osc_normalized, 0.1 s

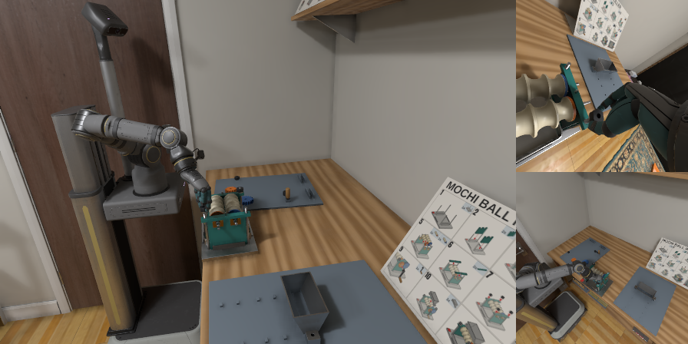R 303 -402 982, 0 0 -100, 54 -84 0, 12, tips 13 22 104, 13 55 105, 5 38 52. Base. Camera 379 -1203 1391, 10 93 -37, 99 -13 -5

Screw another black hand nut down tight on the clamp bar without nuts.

[0.004, -0.001, -0.011, 0.000, 0.000, 0.000, 1.00, 0.000, 0.000, 0.000, 0.000, 0.000, 0.000, 0.000, 0.000, 0.000, 0.000, 0.000, 0.000]
